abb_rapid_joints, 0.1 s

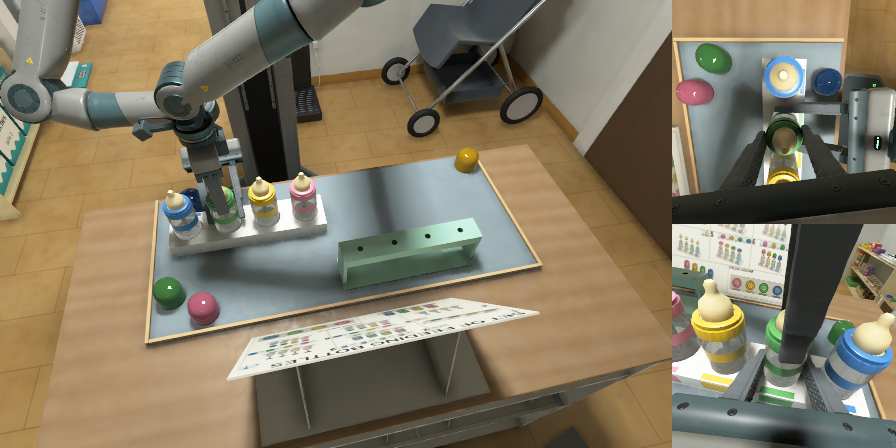R joints 34 31 -92 119 -25 -81 87, 517 -61 68, 84 14 -53, 16 -99 0, 57. L joints 92 2 -121 97 89 -59 -162, 516 -61 133, 0 0 -100, -97 -24 0, 57. Torso joints 872. Base. Camera 1077 115 764, -59 8 -80, 12 99 1
T_ROB_R: MoveAbsJ [33.8,30.8,-92.1,119.2,-25.4,-81.4,87.2], vmax, fine, tool0;
T_ROB_R: g_MoveTo 57.0;
T_ROB_L: MoveAbsJ [92.3,2.5,-121.3,96.7,88.6,-58.6,-162.4], vmax, fine, tool0;
T_ROB_L: g_MoveTo 56.7;
Set_torso [872.5];
Set_base [0.0,0.0,0.0];

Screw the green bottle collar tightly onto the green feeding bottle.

T_ROB_R: MoveAbsJ [33.8,30.9,-92.1,119.3,-25.5,-81.3,87.3], vmax, fine, tool0;
T_ROB_R: g_MoveTo 53.3;
T_ROB_L: MoveAbsJ [92.5,2.4,-121.3,96.7,88.7,-58.6,-163.9], vmax, fine, tool0;
T_ROB_L: g_MoveTo 46.8;
